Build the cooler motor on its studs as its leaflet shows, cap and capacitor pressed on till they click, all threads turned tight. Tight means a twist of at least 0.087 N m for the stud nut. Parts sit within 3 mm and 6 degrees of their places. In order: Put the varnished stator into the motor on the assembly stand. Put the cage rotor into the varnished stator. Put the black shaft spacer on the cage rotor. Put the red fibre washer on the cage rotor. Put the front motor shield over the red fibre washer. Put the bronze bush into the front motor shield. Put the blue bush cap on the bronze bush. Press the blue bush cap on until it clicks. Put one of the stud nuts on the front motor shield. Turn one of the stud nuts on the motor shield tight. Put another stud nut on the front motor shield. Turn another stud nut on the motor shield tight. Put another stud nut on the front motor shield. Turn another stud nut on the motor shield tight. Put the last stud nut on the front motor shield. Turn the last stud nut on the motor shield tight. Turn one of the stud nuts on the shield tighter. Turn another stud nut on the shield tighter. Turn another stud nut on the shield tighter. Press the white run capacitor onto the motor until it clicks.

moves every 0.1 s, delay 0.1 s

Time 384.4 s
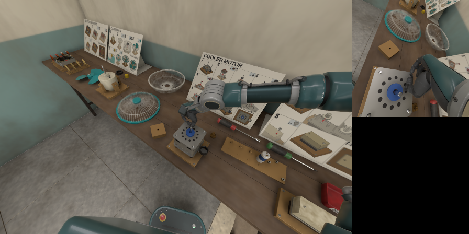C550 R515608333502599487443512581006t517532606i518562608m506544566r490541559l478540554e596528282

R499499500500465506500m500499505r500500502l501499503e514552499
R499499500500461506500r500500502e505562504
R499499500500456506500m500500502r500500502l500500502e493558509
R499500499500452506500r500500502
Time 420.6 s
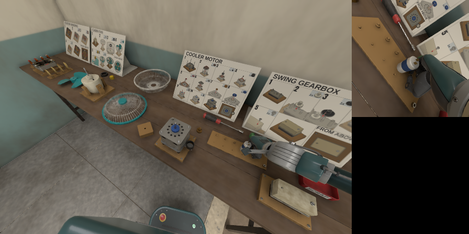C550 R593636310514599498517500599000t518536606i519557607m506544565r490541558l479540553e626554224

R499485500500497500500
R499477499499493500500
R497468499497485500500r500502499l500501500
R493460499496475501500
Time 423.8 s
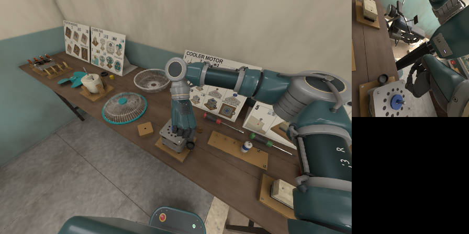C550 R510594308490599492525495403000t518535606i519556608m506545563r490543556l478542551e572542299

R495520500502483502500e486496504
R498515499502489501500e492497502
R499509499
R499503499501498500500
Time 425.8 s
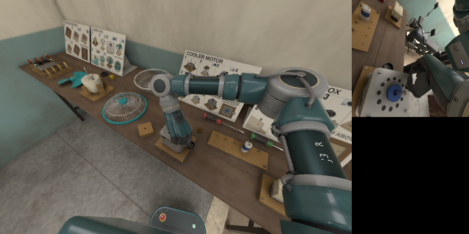C550 R505604309489599492557500418000t517535606i519556607m506545563r490543556l478542551e565542302

R499505499
R499505498
R499505499
R499505499
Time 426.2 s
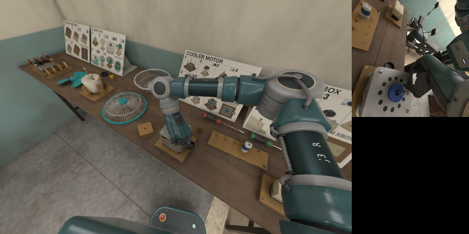C550 R505606309489599492557500418000t517535606i519556606m506545563r490543556l478542551e565544302

hold
Rt501504499i500497500
hold
hold
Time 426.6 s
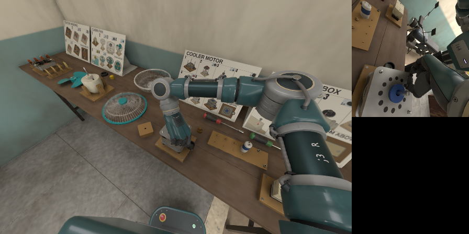C550 R505607309489599492558500418000t517535606i519555605m506545563r490543556l478542551e565544302

R499501500500508499500t502507497i501494498r500500501
R499500500500516498500t502510495i502491496e506498498
R499499500500524497500i502490495
R499499501500531497500t502510495r500500499
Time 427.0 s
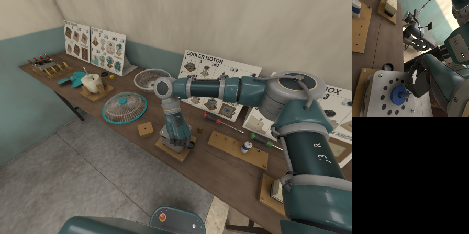C550 R505607309489599493544499410000t517536606i520556607m506545563r490543557l478542551e566544302

R499499501501540497500e525500491
R499499501501547497500
R499499501501551498500e537498483
R499499501501552499500
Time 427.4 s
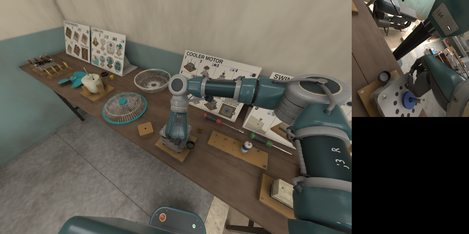C550 R505608309492600500485499401000t517537606i519556607m506545563r490543556l478542551e576544299

R500498501502552500500e539492476
R500498502502552501500
R500498501503552502500e535483471
R501499501503551503500
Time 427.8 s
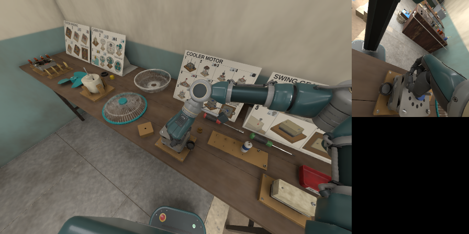C550 R505607310496600508421502438000t517537606i519556607m506545563r490543556l478542551e591541289

R501499501502546504500e520472475
R501499501500540504500
R500499501500534504500
R500499500500525503500e489459492
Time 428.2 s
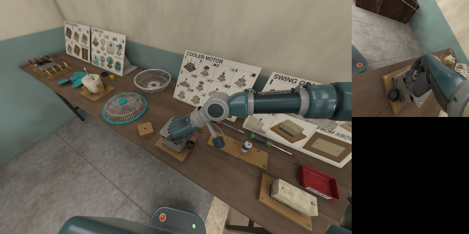C550 R505607311498599512400498497000t517537606i519556607m506545563r490543556l478542551e599530280

R500499499500517502500
R501499500500514502500e481464496
R501500499500513502500e487478497
R500500498499513501500
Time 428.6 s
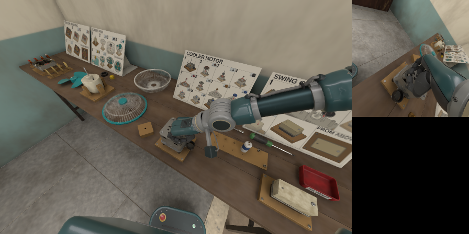C550 R506607311497599513402494520000t518537606i519556607m506545563r490543556l478542551e593513277

R500500498499513501500
R500500500500513502500
R500500499500518502500
R500500498500529503500e518544501
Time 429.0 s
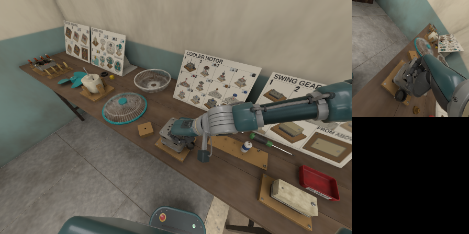C550 R506607310497599512409492541000t518537606i519556607m506545563r490543556l478542551e598520276

R500499499500537504500
R500497500500526503500
R499496500500510502500e504513500
R499497500
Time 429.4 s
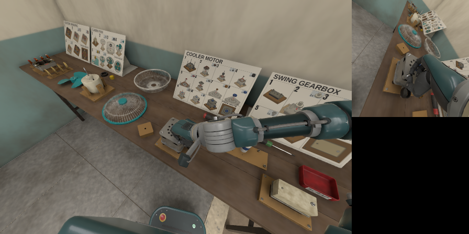C550 R506607311497599513433489573000t518537606i519556607m506545563r490543556l478542551e602535278

hold
R498499499501500499500
hold
hold
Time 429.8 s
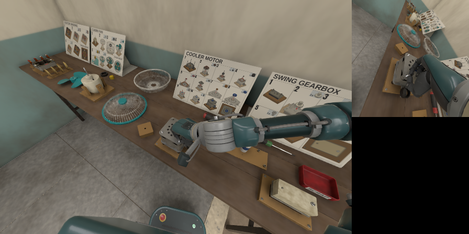C550 R506606311497599513433488574000t517537606i519556607m506545563r490543556l478542551e602536278

hold
R499498499500498500500
R499496499500494499500
R499496499499482498500
R499498498499471497500
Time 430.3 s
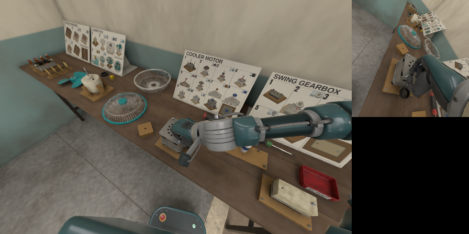C550 R506605310497599513430489571000t517537606i519556607m506545563r490543556l478542551e603535277

R499497499499469498500e489457493
R498497500499476499500e481453497
R498498501500481499500
R499500500500483499500e497496501
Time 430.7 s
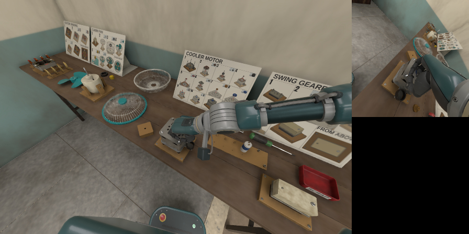C550 R506604310496599510408492539000t517537606i519556607m506545563r490543556l478542551e599519275

R499499500500483499500
R499500499500482500500e519544503
R498500498500474499500e517560507
R498499498500465499500t503509495
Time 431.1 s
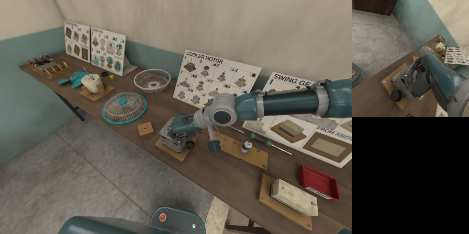C550 R506604310495599509401494514000t517537606i519556607m506545563r490543556l478542551e601525276

R498499499500458499500
R497499499500453499500
R498499499500451500500
R498500499501450501500e467514528
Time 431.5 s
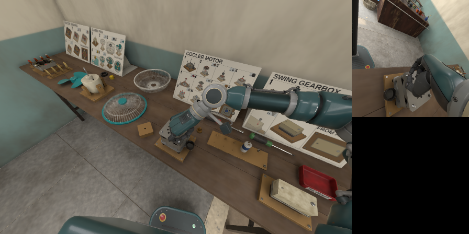C550 R505604310493600505410496458000t519536606i519556607m506545563r490543556l478542551e599544283

R498500499502450501500
R498500499502450501500e462503525
R499501499502450501500
R499500499503450501500e460491520
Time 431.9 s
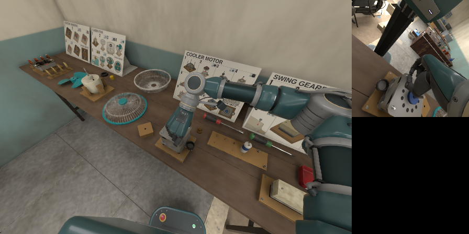C550 R505604309489599500461495408000t519536606i519556607m506545563r490543556l478542551e585549294

R498500499503454502500
R498500499503463502500e475493510
R499501500502474501500
R500500500502483500500
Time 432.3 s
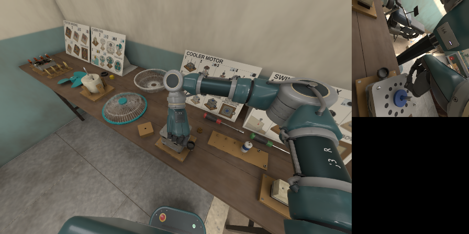C550 R505604309487599494525498403000t519536606i519556607m506545563r490543556l478542551e572547300

R499500499501491500500
R499500499
hold
hold
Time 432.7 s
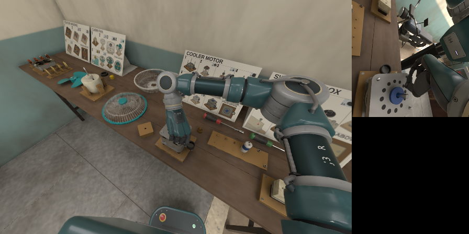C550 R505604309487599494541499409000t519536606i519556607m506545563r490543556l478542551e569546301

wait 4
R499502499t500508496i501492495
R499503499t500507497i501492496
R499504499t500506497i501493496
R499504499i501494497
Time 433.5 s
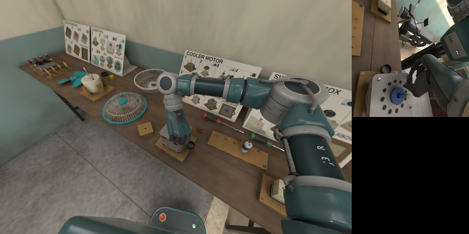C550 R505604309487599494540499409000t519536606i519556607m506545563r490543556l478542551e569547301

R499504499t500506497
R499504499t500505497
R499504499i501495497
R499503499t501505498
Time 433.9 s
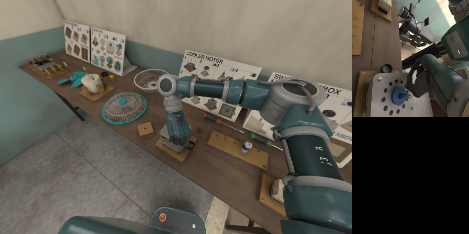C550 R505606309487599494540499409000t518536606i519556607m506545563r490543556l478542551e569548301

R499503500i501495498
R499503500
hold
hold
